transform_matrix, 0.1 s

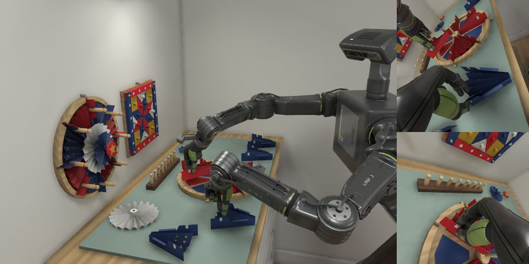R 642 -92 942, 0 0 -100, 56 -83 0, 0, tips 15 41 124, 24 53 126, 5 51 125, -10 42 56, -22 42 51. L 522 179 931, 1 0 -100, -17 98 0, 15, tips 15 -32 124, 24 -62 125, 6 -62 125, -10 -40 66, -21 -40 59. Base. Camera 525 1134 1511, 7 -95 -32, -100 -6 -3
right matrix: 0.825 0.565 -0.001 0.642 0.565 -0.825 0.005 -0.092 0.002 -0.005 -1.000 0.942; gripper: 0.000; thumb: 0.015 0.041 0.124; index: 0.024 0.053 0.126; middle: 0.005 0.051 0.125; ring: -0.010 0.042 0.056; little: -0.022 0.042 0.051
left matrix: -0.985 -0.173 0.011 0.522 -0.173 0.985 0.000 0.179 -0.011 -0.002 -1.000 0.931; gripper: 0.015; thumb: 0.015 -0.032 0.124; index: 0.024 -0.062 0.125; middle: 0.006 -0.062 0.125; ring: -0.010 -0.040 0.066; little: -0.021 -0.040 0.059
base: 0.000 0.000 0.000

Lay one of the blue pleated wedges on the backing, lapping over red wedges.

right matrix: 0.823 0.568 0.008 0.642 0.568 -0.823 0.001 -0.092 0.007 0.004 -1.000 0.941; thumb: 0.015 0.052 0.120; index: 0.023 0.048 0.124; middle: 0.005 0.044 0.121; ring: -0.011 0.042 0.057; little: -0.021 0.042 0.051
left matrix: -0.985 -0.173 0.011 0.521 -0.173 0.985 0.000 0.179 -0.011 -0.002 -1.000 0.930; thumb: 0.014 -0.032 0.124; index: 0.023 -0.062 0.125; ring: -0.010 -0.040 0.065; little: -0.021 -0.040 0.060
